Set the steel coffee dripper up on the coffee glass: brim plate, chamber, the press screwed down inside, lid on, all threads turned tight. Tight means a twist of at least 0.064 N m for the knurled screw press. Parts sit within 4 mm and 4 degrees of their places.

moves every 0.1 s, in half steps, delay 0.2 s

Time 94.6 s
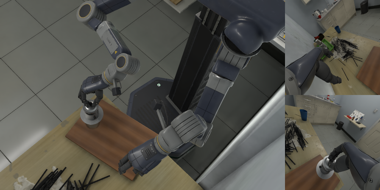C563 R477792387491595471401493508008t515534624i523555625m506559625r490542556l478542551e476762468 L518751320493600503587504549084t515503624i524404626m507404625r490460565l479461559e572768352

hold
R501508502502500499500
R500516500
R502518499501500497500
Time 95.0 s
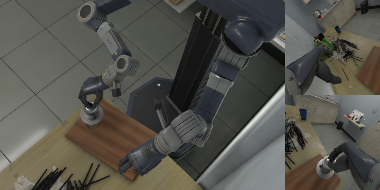C563 R477793387490595471401492509008t515534624i523555625m506559625r490542556l478542551e477762468 L518751320493600503587504549084t515503624i524404626m507404625r490460565l479461559e572768352

R503514501
hold
hold
R499500503
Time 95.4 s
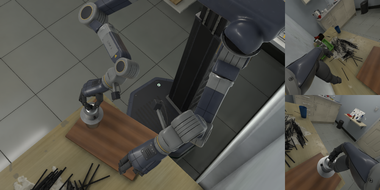C563 R477796386492596472401494508008t515534624i523555625m506559625r490542556l478542551e477763469 L518751320493600503587504549084t515503624i524404626m507404625r490460565l479461559e572768352

hold
Rt500505499i500498500
Rt500502500i500499500m500499500
Rt500499500i500501500m500501500
Rt500498500i500502500m500502500
Rt500497500i500504500m500504500
Rt500496500i500505500m500505500
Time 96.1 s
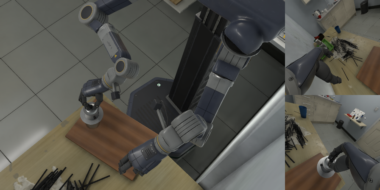C563 R477796386492596472401494509010t515533625i524556626m506560625r490542556l478542551e477763469 L518751320493600503587504549084t515503624i524404626m507404625r490460565l479461559e572768352

Rt500493500i500511500m500510501r500499502l501498502
Rt500495500m500510501r500498506l500499503
Rm500504501r500500505l501498506
Rm500499500r500499503l500499504
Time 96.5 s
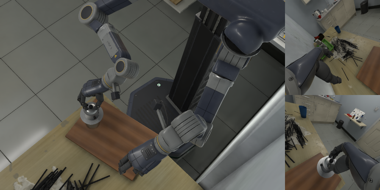C563 R477797386492596472401494509026t515526625i524566626m506569625r490541559l478540553e477763469 L518751320493600503587504549084t515503624i524404626m507404625r490460565l479461559e572768352

R501496502r500500502
R501480502r500500502l500500502e492488493
R501462506r500500502e488482493
R501448524r500500502e487484506
